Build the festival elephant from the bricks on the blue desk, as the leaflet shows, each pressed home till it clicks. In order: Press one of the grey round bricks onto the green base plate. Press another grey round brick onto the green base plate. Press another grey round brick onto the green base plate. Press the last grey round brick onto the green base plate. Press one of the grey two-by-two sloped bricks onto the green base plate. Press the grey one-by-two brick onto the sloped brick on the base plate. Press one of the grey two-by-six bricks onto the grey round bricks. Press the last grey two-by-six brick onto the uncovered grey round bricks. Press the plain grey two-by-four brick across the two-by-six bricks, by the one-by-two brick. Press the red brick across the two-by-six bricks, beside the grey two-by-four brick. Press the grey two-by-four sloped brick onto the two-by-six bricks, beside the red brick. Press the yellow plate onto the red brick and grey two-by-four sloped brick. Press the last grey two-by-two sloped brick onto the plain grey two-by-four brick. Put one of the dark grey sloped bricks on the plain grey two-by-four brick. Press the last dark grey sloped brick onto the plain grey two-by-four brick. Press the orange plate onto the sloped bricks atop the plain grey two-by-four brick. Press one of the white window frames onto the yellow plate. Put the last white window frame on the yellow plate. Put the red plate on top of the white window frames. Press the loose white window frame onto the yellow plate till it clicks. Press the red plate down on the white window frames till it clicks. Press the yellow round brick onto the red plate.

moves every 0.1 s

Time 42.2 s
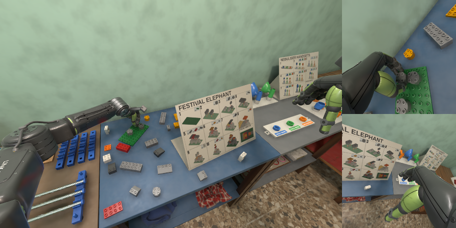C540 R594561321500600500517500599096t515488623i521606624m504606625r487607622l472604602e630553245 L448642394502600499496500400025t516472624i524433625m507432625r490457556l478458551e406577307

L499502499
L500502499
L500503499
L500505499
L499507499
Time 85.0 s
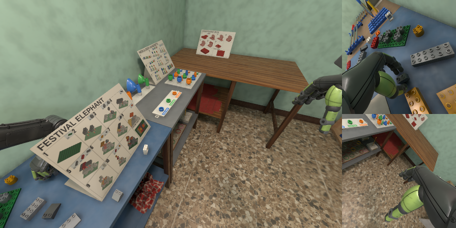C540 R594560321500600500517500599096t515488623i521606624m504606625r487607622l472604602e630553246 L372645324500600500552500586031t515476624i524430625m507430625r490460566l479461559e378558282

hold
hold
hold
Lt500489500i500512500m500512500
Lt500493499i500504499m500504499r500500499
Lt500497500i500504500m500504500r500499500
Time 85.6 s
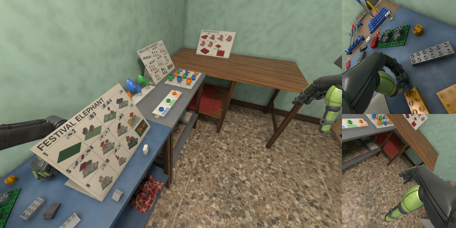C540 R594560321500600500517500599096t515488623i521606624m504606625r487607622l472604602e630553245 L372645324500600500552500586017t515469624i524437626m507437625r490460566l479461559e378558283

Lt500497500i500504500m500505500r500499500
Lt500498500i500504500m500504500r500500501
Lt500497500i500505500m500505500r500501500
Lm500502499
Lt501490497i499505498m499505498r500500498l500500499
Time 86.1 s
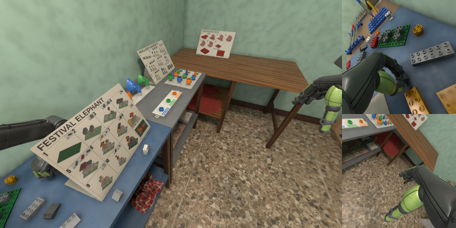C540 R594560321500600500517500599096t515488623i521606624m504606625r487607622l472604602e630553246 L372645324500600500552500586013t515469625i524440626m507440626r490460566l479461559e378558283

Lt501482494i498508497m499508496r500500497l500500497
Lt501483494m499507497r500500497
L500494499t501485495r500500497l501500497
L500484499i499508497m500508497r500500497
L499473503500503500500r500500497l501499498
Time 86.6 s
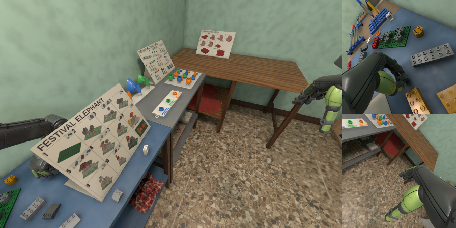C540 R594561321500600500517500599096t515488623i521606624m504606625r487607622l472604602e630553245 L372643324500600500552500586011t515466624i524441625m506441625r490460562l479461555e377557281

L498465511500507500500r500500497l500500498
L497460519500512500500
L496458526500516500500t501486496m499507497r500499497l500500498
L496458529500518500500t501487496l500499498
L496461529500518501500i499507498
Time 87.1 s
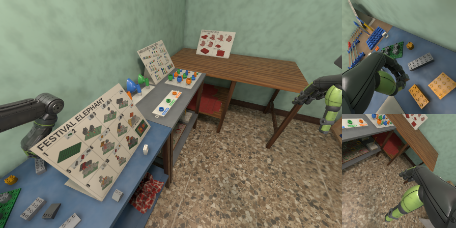C540 R594561321500600500517500599096t515488623i521606624m504606625r487607622l472604602e630553246 L370622335501600500570499571011t515467624i524441625m506441625r491460558l479460552e377553282

L497462528500518501500m500506497r499499499l500499499e507486509
L499463528500518501500e508485510
L501463528500518500500t501488496r499499499l500499499e509486511
L502463528500518500500i498506498r500499499
L505463528501518501500r500498499
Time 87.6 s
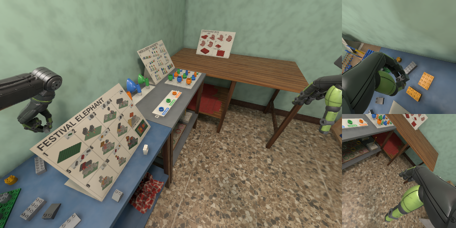C540 R594561321500600500517500599096t515488623i521606624m504606625r487607622l472604602e630553245 L369603351501600499590500544011t515467624i524441625m506441625r490458556l478459551e382546287

L509463527501518501500m500506498l500499500
L514462525500519500500
L521462523500519500500
L528464519501518501500
L535466513501518501500e509483504
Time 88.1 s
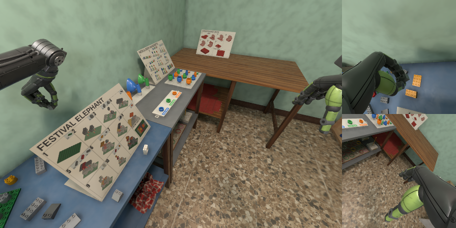C540 R594560321500600500517500599096t515488623i521606624m504606625r487607622l472604602e630553245 L378584364500600500599500511011t515467624i523441625m507441625r490457556l478458551e387538292

L539469506500518500500e507483501
L540473499500518500500e503487498
L538478493500518500500e499492495
L534481489500518500500e496494492
L531484486500519499500e495495491
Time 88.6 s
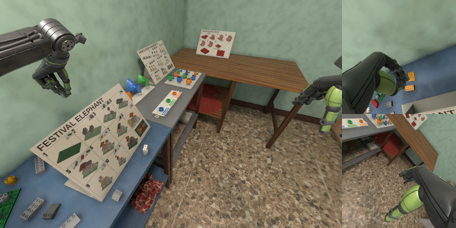C540 R594561321500600500517500599096t515488623i521606624m504606625r487607622l472604602e630553245 L398571364499600500597501477011t515467624i523441625m507441625r490457556l478458551e388532291

L528485485500519499500
L526487484500518500500
L525487483500518500500
L524488483500518500500
L523489483500518500500
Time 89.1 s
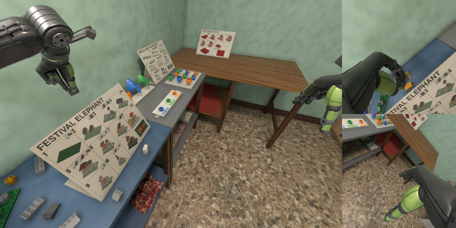C540 R594560321500600500517500599096t515488623i521606624m504606625r487607622l472604602e630552246 L412564356499600501584501445011t515467624i523441625m507441625r490457556l478458551e384531285

L520490484499516499500
L515492487499512499500
L510494491500508500500
L505498495500504500500
L501499498
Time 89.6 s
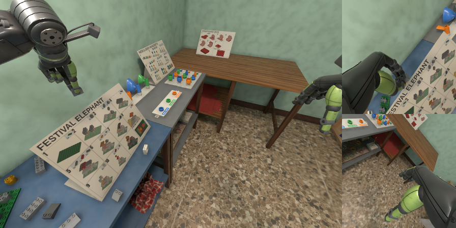C540 R594560321500600500517500599096t515488623i521606624m504606625r487607622l472604602e630552246 L420560351500600500571500430011t515467624i523441625m507441625r490457556l478458551e383531283

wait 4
L499499499
hold
hold
hold
B499501503
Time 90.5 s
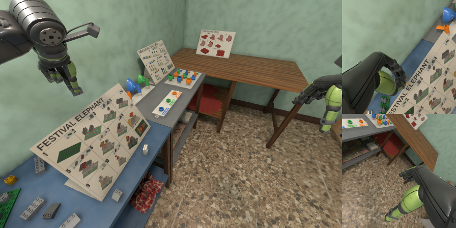C540 R594560321500600500517500599096t515488623i521606624m504606625r487607622l472604602e630552246 L420560351500600500571500430011t515467624i523441625m507441625r490457556l478458551e383531283

B495503513
B488506528
B482509543
B477512554
B473514564
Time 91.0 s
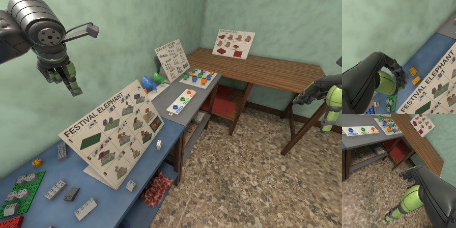C540 R593560320499600500517500599096t515488623i521606624m504606625r487607622l472604602e629552245 L419560350500600500571500430011t515467624i523441625m507441625r490457556l478458551e382531282

B470515570
B469516574
B470515573
B471514570
B473513563
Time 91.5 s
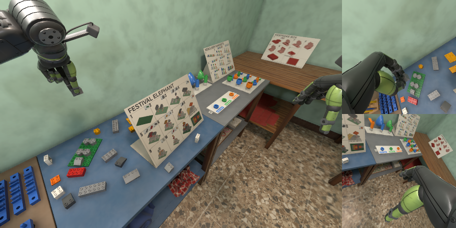C540 R594560321500600500517500599096t515488623i521606624m504606625r487607622l472604602e631552246 L420561350500600500571500430011t515467624i523441625m507441625r490457556l478458551e383531283

B477512555
B483510543
B488507529
B494503514
hold
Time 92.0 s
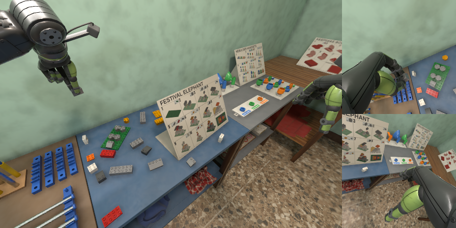C540 R594560321500600500517500599096t515488623i521606624m504606625r487607622l472604602e631553246 L420561351500600500571500430011t515467624i523441625m507441625r490457556l478458551e384531284

hold
hold
hold
hold
hold
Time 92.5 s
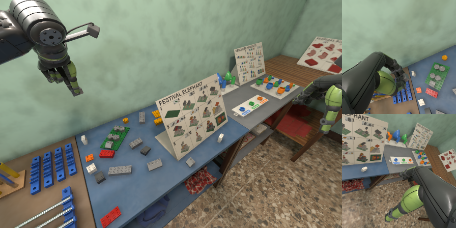C540 R594560321500600500517500599096t515488623i521606624m504606625r487607622l472604602e630552245 L419561350500600500571500430011t515467624i523441625m507441625r490457556l478458551e383531283

hold
hold
L501509501500504500500
L500520502500509500500
L499531503500513500500
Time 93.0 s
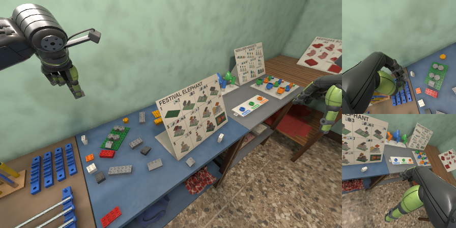C540 R594560321500600500517500599096t515488623i521606624m504606625r487607622l472604602e630552246 L420565351500600500567500425011t515467624i523441625m507441625r490457556l478458551e381534282

L499537505500516500500i500505498m499507497
L500541506500518500500
L501542506501518500500
L501543506501519500500
L501542506500519500500e493515491
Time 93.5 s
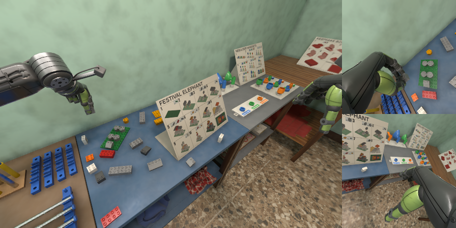C540 R594560321500600500517500599096t515488623i521606624m504606625r487607622l472604602e630552246 L420587355500600500539500408011t515467624i524441625m506441625r490457556l478458551e376545277

L500542506500519500500e494510491
L500542507501518499500
L500542506501518499500
L500544506501519500500
L501545507501519500500
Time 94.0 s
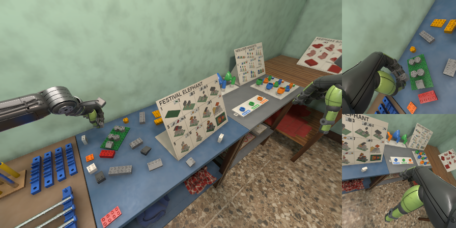C540 R594560321500600500517500599096t515488623i521606624m504606625r487607622l472604602e630552246 L420611358500600500505500400011t515467624i524441625m506441625r490457556l478458551e374551275

L501546506500517500500t502487496i499506498
L500544505500514500500
L500540504501511500500
L501531502501506499500
L501521500501503499500
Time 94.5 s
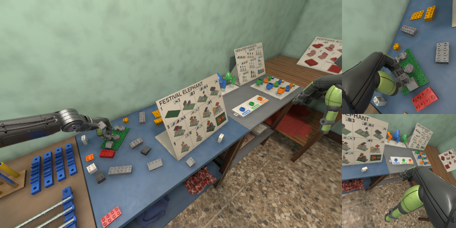C540 R594560321500600500517500599096t515488623i521606624m504606625r487607622l472604602e630552245 L421633361500600500482500402011t516467624i524441625m506441625r490457556l478458551e376555279

L500509499
hold
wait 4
L500498500
hold
hold
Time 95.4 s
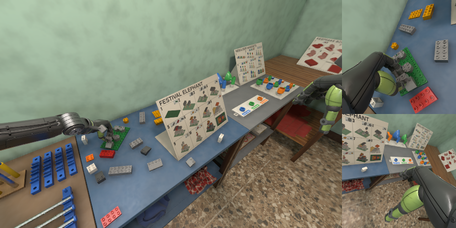C540 R594560321500600500517500599096t515488623i521606624m504606625r487607622l472604602e630552245 L421635361500600500481500402011t516467624i524441625m506441625r490457556l478458551e376556280

hold
L501503498500501501500
L501506497501502501500
L500506498
L500503499
L500502499
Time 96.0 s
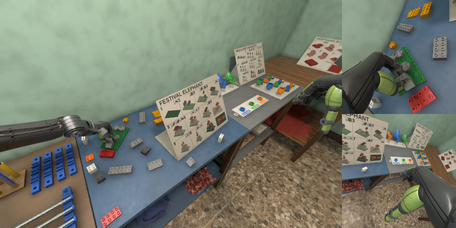C540 R594560321500600500517500599096t515488623i521606624m504606625r487607622l472604602e630552246 L421638361500600501479501402011t516467624i524441625m506441625r490457556l478458551e377556280

L500503499
L500504499
L500504499
R500499499 L500505499
L500506499
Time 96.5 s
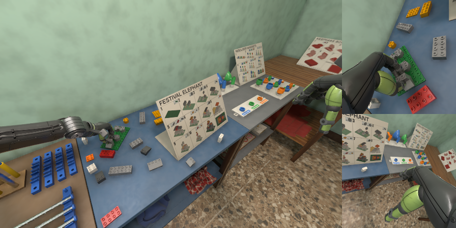C540 R594560321500600500517500599096t515488623i521606624m504606625r487607622l472604602e630553246 L421639361500600501479501402011t516467624i524441625m506441625r490457556l478458551e377557281

L500505499500500501500
L499506498t500486496
Lm499507497
L499505498
L499503499t501485496
L499501499
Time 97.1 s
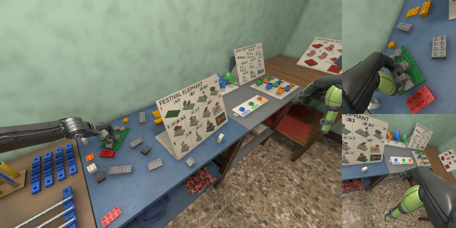C540 R594560321500600500517500599096t515488623i521606624m504606625r487607622l472604602e630553246 L421640361499600502479502402011t515467624i524441625m505442625r490457556l478458551e377557282

L499501498
hold
L499501499
Lt501487496m500506498
Lt501490497i499504499m500505498
Lt500497499i500501500m500502499
Lt500501500i500499500m500499500
Lt500503500i500497500m500497500
Lt500504500i500495500m500495500
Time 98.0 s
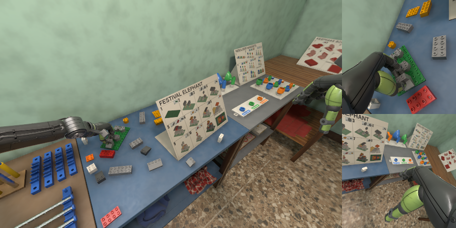C540 R594560321500600500517500599096t515488623i521606624m504606625r487607622l472604602e630552246 L421640361499600501479501402014t515469624i524439625m506440625r490457556l478458551e377557281

Lt500505500i500494500m500493500r500502503l501502503
Lt500503500m500495500r500503504l500501503
Lr500501505l500501504
L500498499m501499500r500501503l500501502
L500493499l501502504
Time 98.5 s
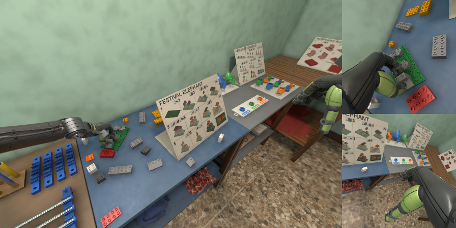C540 R594560321500600500517500599096t515488623i521606624m504606625r487607622l472604602e630552246 L421640361499600501479501402025t515473624i524434625m506433625r490459561l478460555e377557281

L500487499r500500502
L500483499r500500502l501501503
L500482499r500500502
L500488499r500500502l500500502
Lr500500502
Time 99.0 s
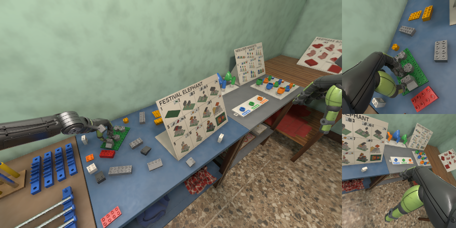C540 R594560321500600500517500599096t515488623i521606624m504606625r487607622l472604602e630552246 L421633361499600501479501402025t515473624i524433625m507433625r490460564l479461559e376556279

Lr500500502
hold
L501498498t500506500i500493500m500494500
L505495492500498500500t500511500i500488500m500489500
L510491484500496500500
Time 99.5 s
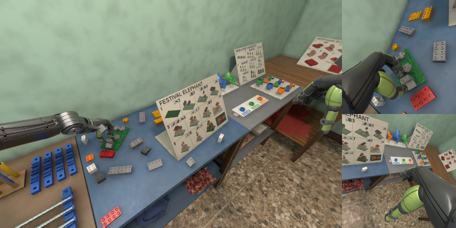C540 R594560321500600500517500599096t515488623i521606624m504606625r487607622l472604602e630552245 L422632359499600501481501402041t515481624i524425625m507425625r490460566l478461560e375556278

L516488475500494499500
L520488468500492499500
L524491462499491500500
L526496460499490500500
L527500459499490500500
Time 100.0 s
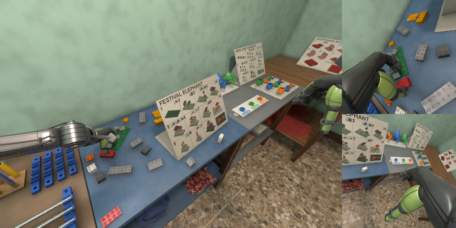C540 R594560321500600500517500599096t515488623i521606624m504606625r487607622l472604602e630552246 L434628340499600501497501400047t515484624i524422625m507422625r490460566l478461560e373556274

L527503459499490499500
L524507463500491499500e506501515
L520511469500493500500
L512513481499496500500
L506515490499498500500
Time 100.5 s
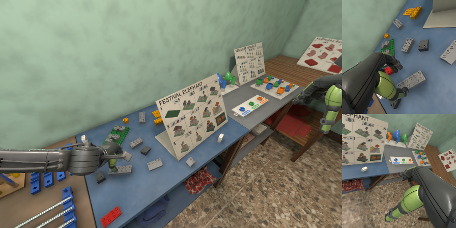C540 R594560321500600500517500599096t515488623i521606624m504606625r487607622l472604602e630552246 L444633325500600500510500400047t515484624i524422625m507422625r490460566l478461560e376558280

L501510497
L500503499
hold
hold
L499506498
L498514498500499500500
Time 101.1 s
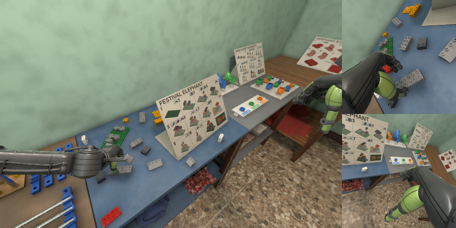C540 R594560321500600500517500599096t515488623i521606624m504606625r487607622l472604602e630552246 L444636325500600500510500401047t515484624i524422625m507422625r490460566l478461560e377559282

L499518498
L500516499
L499513499
L500509499
L500505499500500499500
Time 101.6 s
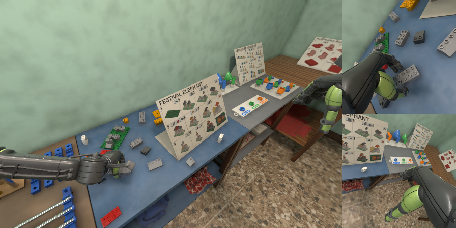C540 R594560321500600500517500599096t515488623i521606624m504606625r487607622l472604602e630552246 L444644325500600500511500401047t515484624i524422625m507422625r490460566l478461560e379563284

L500503499
L499501499500500500500
hold
hold
hold
Lt500488500i500512500m500512500
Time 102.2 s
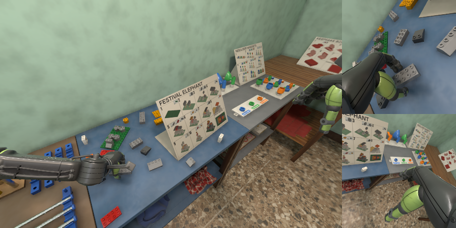C540 R594560321500600500517500599096t515488623i521606624m504606625r487607622l472604602e630552246 L444645324500600500511500401047t515484624i524422625m507422625r490460566l478461560e379563284

hold
Lt500496500i500505500m500504500
Lt501492498i499503499m500502498r500500499l500499499
Lt502483495i499506498m499507497r500500497l501500497
Lt503474492i498513497m499512496l501500497
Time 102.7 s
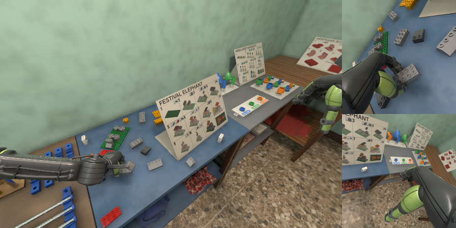C540 R594560321500600500517500599096t515488623i521606624m504606625r487607622l472604602e630552246 L444645324500600500511500401027t515473623i524431625m506431624r490460564l479461558e379563284

L500494499t502473491i498514496m499514495r500500497l501499497
L500484499r500500497l501500497
L499477503500497500500t502475492m500513496r500500497l501500498e496489497
L496474510500492500500t502477492m500512496r500500497l500500498
L495477518500488500500t502478493i499511497m500511496r500500497l500500498
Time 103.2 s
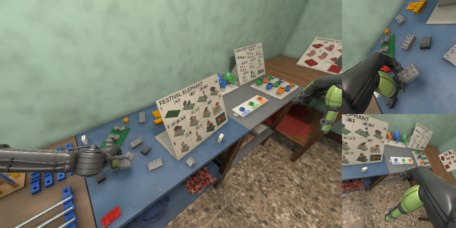C540 R594560321500600500517500599096t515488623i521606624m504606625r487607622l472604602e630552246 L443636328500600500519500402026t515473624i523432625m506432625r490460560l479460554e378560284

L493484523500484500500t502480494i499510498m499510497l500500498
L493490525500483500500t501481495m499509497r500499498l500499498
L493493525500482500500t501482495i499509498
L493494525500482500500t501484496m500508497l500499499
L492495524500482500500t501485496i499508498r499499499l500499499e514495518
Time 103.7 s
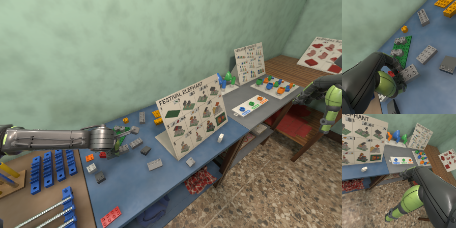C540 R594560321500600500517500599096t515488623i521606624m504606625r487607622l472604602e630552246 L439631341501600500549499413026t514474624i523432625m506432625r490459557l479459552e383558291

L492495524500482500500i499507498m500507498
L492495525501482501500t501485496r500499499l500499499
L493495525500482500500t501486496r500498499
L493495525500482500500
L492495524500483500500
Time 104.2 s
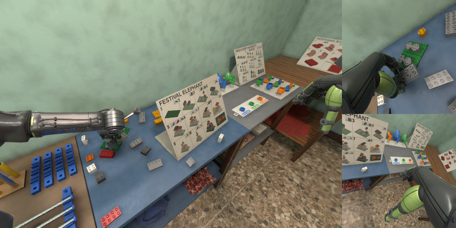C540 R594560321500600500517500599096t515488623i521606624m504606625r487607622l472604602e630552245 L435630355500600499575499434027t514474624i523432625m506432625r490457556l478458551e391557299

L492495525501483500500t501484496i500508498m500508497
L493495525501482500500
L493496524500482500500t501483495i499508498e521499517
L493497524500483500500
L492498524500483501500
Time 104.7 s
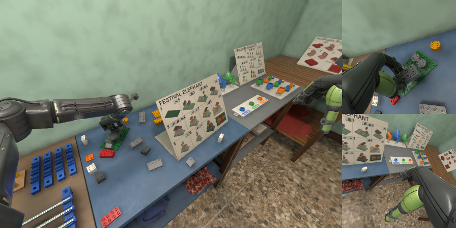C540 R594560321500600500517500599096t515488623i521606624m504606625r487607622l472604602e630552245 L431628369500600500592499461026t514473624i524432625m506432625r490457556l478458551e401557307

L493503523500483500500
L494509520501485500500
L495513515501489500500
L497515508500494500500
L498511503500497500500
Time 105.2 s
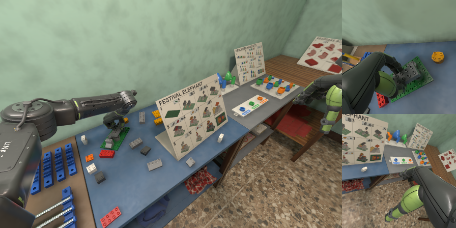C540 R594560321500600500517500599096t515488623i521606624m504606625r487607622l472604602e630552245 L428634377500600499598499481026t514473624i523432625m506432625r490457556l478458551e411562313

L499505500
hold
hold
L499503500501501501500
L498506500502501502500
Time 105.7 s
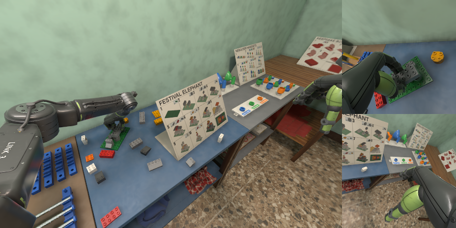C540 R594560321500600500517500599096t515488623i521606624m504606625r487607622l472604602e630552245 L428636378499600500598501481026t514473624i523432625m506432625r490457556l478458551e412563313

L498506499
L499504499
L499502499
L500502499
L500502499
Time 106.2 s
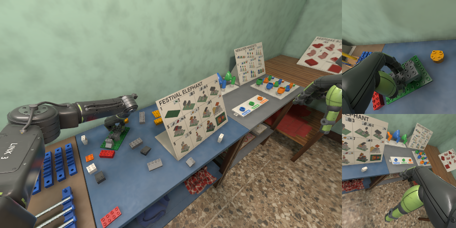C540 R594560321500600500517500599096t515488623i521606624m504606625r487607622l472604602e630552245 L428638378499600501598502481026t514473624i523432625m506432625r490457556l478458551e412564313

L500502499
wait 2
Lt501491498i500504499m500505499
Lt501500500i500501500m500501500
Lt500502500i500498500m500498500
Lt500504500i500496500m500496500
Lt500504500i500495500m500495500
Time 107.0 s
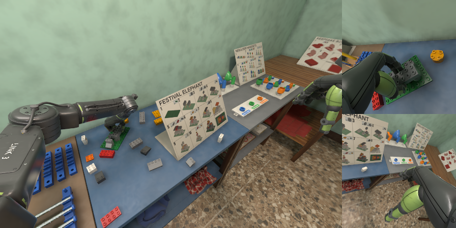C540 R594560321500600500517500599096t515488623i521606624m504606625r487607622l472604602e630552245 L428639378499600501598502481031t514476624i524430625m507430625r490457556l478458551e412565313

hold
Lt500503500r500501502l500501501
Lr500502506l501502505
L499496499t501502500r500501504l500502504
L499492499r500501506l501501506
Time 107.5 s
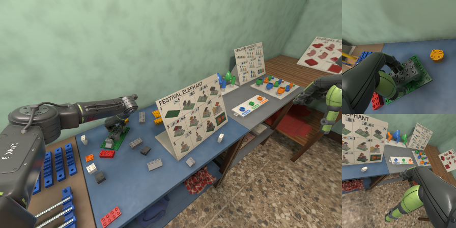C540 R594560321500600500517500599096t515488623i521606624m504606625r487607622l472604602e630552245 L428639378499600501598502481039t514480624i524426625m507426625r490459560l478460555e412565313

L500488499m500499500r500501505
L500484499l501500504e500489501
L495487500l500500502e498492500
L488494502499500499500r500500501e496496498
L484500502
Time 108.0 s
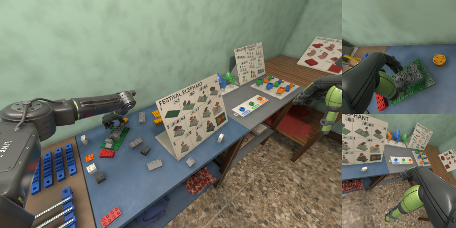C540 R594561321500600500517500599096t515488623i521606624m504606625r487607622l472604602e630553245 L426634378499600501598501481040t515481624i524426625m507425625r490460565l479461559e410561313

L484500503
L488503502
L494504501
L498507500
L500510499
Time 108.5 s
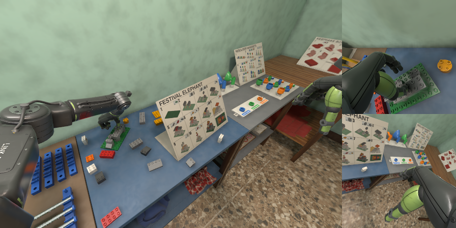C540 R594561321500600500517500599096t515488623i521606624m504606625r487607622l472604602e630553245 L421636379500600500598500481040t515481624i524426625m507425625r490460566l479461560e409563312

L500512498
L499516498499500500500t501501501
L498518499
L498520498t502501502
L499519498
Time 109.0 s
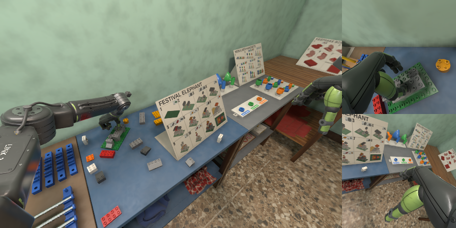C540 R593561321499600500517500599096t515488623i521606624m504606625r487607622l472604602e629553247 L421637381502600501598498481038t513479623i524426625m507425625r490460566l479461560e409564313

Lt503503502
L499515498
L499508497t504504502
L499500498
L499492499t503505501
